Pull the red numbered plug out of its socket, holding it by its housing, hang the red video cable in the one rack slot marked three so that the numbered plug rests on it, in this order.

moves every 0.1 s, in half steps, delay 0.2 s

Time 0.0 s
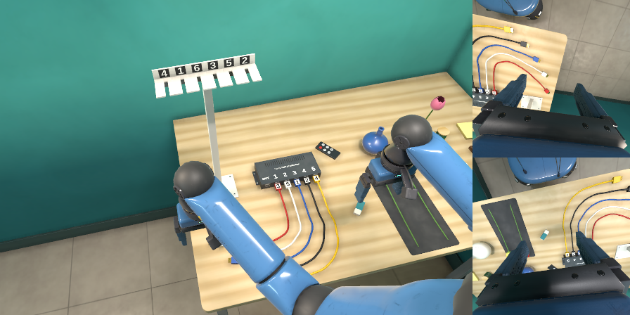C552 R585692367500600500402500478094e636656310 L475692340500600500402500478094e530656286

hold
R500504500 L500504500
R500516500e500516500 L500516500e500516500
R500532500e500534500 L500532500e500534500
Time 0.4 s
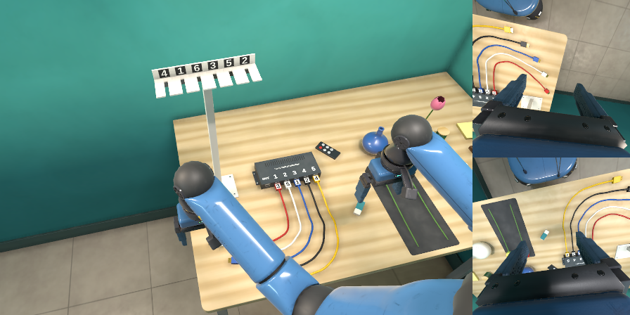C552 R585692367500600500402500478094e636656310 L475692340500600500402500478094e530656286

R500544500e500544500 L500544500e500544500
R500552500e501544498 L500552500e503544499
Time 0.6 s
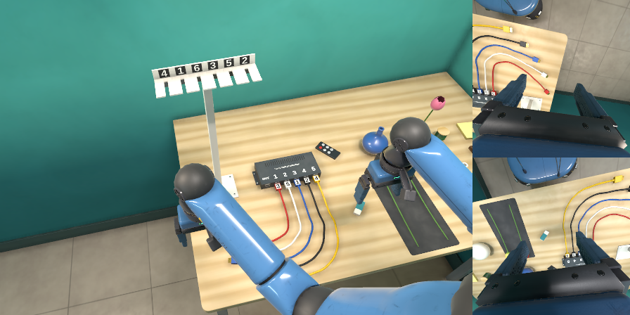C552 R585695367500600500402500478094e636657310 L475695340500600500402500478094e530657286

R500550500e503542499 L500550500e503542499
R500540500e500540500 L500540500e500540500
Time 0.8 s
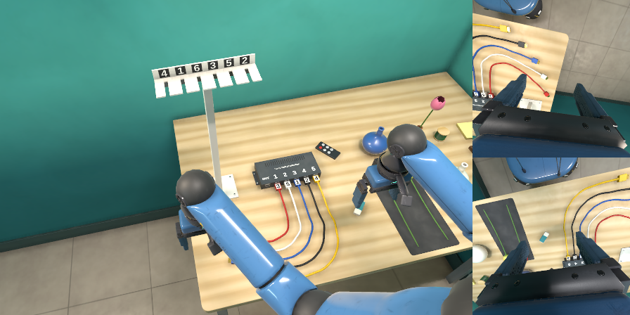C552 R585700367500600500402500478094e636662310 L475700340500600500402500478094e530662286

R500536500e500540500 L500536500e500540500
R501538498e500540500 L501538498e500540500
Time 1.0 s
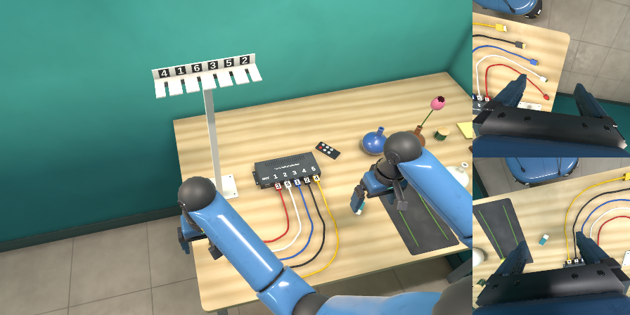C552 R585706367500600500402500478094e636667310 L475706340500600500402500478094e530667286

R500538500e500540500 L501538498e500540500
R500536500e500540500 L500536500e500540500
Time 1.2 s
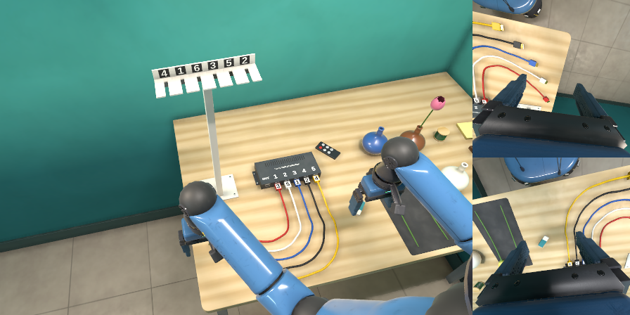C552 R585710367500600500402500478094e636671310 L475710340500600500402500478094e530671286

R500528500e497540501 L500528500e497540503
Re497524501 L500512500e497524503
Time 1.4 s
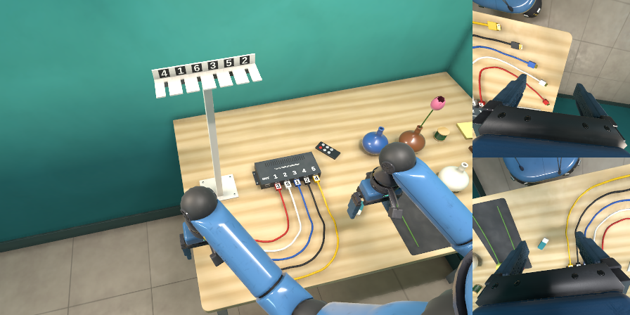C552 R585714367500600500402500478094e636676310 L475714340500600500402500478094e530676286

hold
R500500500
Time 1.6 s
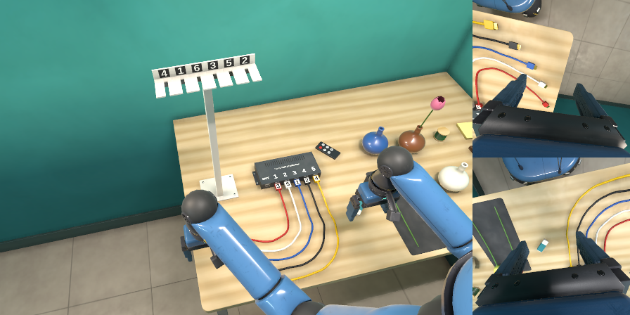C552 R585717367500600500402500478094e636680310 L475717340500600500402500478094e530680286

hold
hold
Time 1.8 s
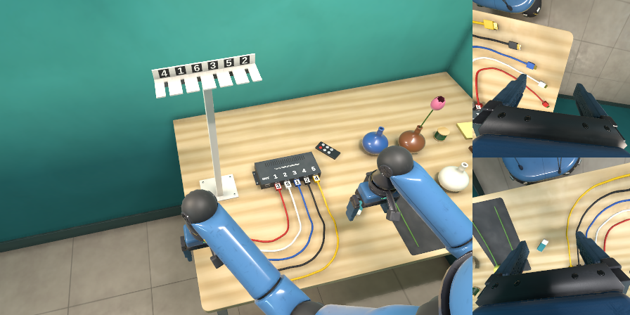C552 R584716367500600500402500478094e636681310 L475717340500600500402500478094e529681286

hold
B504496500
B512487500
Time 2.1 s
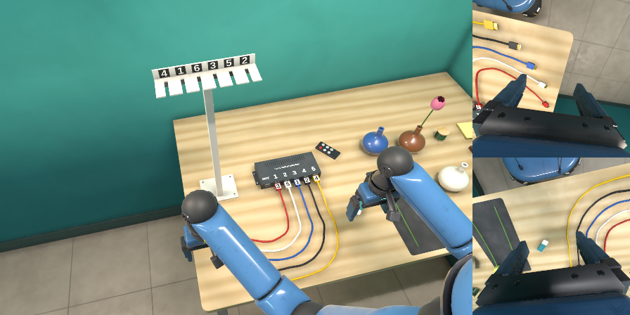C552 R585717367500600500402500478094e636681310 L475717340500600500402500478094e529681286

B519478499
B524472499
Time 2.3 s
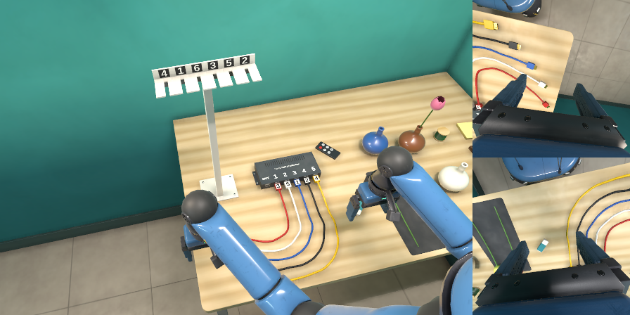C552 R585717368500600500402500478094e636681311 L476717341500600500402500478094e530681287

B524472499
B520478499
